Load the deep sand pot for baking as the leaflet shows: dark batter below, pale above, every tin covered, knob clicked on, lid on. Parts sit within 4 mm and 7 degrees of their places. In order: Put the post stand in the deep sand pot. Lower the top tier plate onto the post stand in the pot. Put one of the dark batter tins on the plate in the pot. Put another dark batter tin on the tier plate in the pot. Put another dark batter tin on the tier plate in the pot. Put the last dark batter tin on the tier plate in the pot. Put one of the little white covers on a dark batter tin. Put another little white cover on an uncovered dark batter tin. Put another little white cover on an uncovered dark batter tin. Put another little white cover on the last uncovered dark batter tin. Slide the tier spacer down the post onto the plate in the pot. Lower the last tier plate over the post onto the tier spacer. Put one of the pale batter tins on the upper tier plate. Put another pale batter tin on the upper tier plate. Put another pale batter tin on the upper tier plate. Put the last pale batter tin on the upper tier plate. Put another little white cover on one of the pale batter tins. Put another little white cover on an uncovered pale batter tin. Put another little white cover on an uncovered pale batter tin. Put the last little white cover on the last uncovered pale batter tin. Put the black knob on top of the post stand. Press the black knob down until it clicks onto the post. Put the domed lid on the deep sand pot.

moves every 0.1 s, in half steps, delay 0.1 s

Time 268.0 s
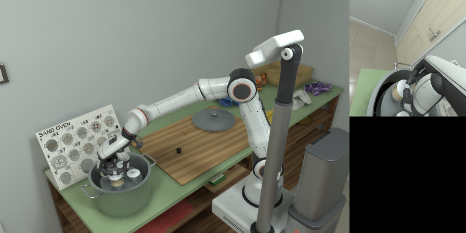C531 R430730516501600500401501486003t524548655i526581656m509564589r485561579l469560572e556625511

hold
R502496501499500502500
R504508500498500504500
R511528501499500506500
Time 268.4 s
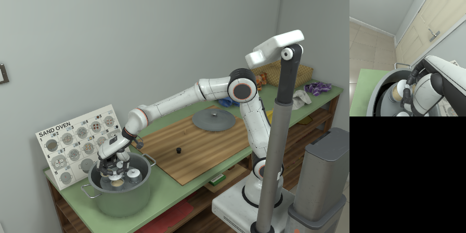C531 R430730515499600499401499486003t524548655i526581656m509564589r485561579l469560572e557625511

R512540502499500506500
R508534502
R504522502
R503512499
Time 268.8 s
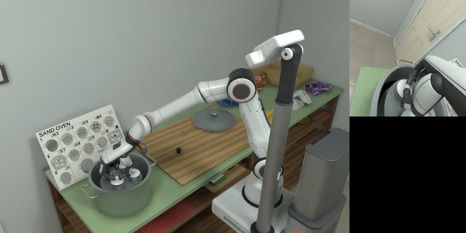C531 R431738516497600499401497486003t524548655i526581656m509564589r485561579l469560572e556625512

Rt500502499i500498499
Rt501500500i500499500
R503498499t500499500i500501500
Rt500498500i500502500
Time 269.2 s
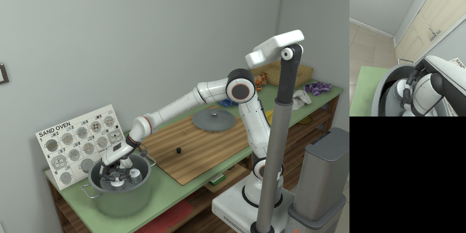C531 R431738516497600499401497486004t525547655i526581657m509564589r485561579l469560572e555626512

Rt500498500i500502500
Rt500497500i500503500
Ri499505500m500499505r500498503l501498503
Rt500499500m500498510r501496505l500498504
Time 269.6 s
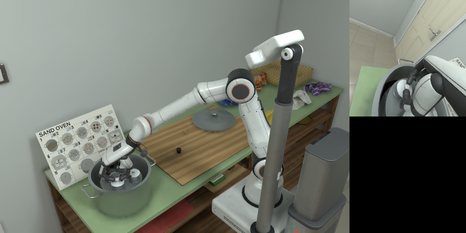C531 R431738516497600499401497486009t524544655i525585657m509564590r485560580l469559573e555626512

Rt500501500m500497511r500497509l501497508
Rm499499510r500499506l500499505
Rm500500503r500500504l500500504
Rm500500503r500500503l501500502
